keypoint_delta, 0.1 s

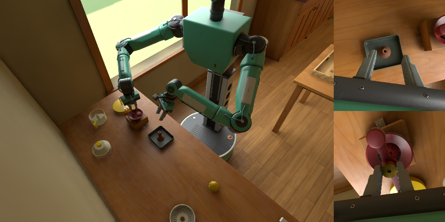R -299 974 884, 0 100 1, -86 0 -50, 26. L -112 896 744, -45 88 -17, -35 0 94, 46. Base. Camera 1126, -6 76 65, 100 8 0

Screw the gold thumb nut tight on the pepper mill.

R500500499511500507491500494 L500500500500500500500500500 B500500500
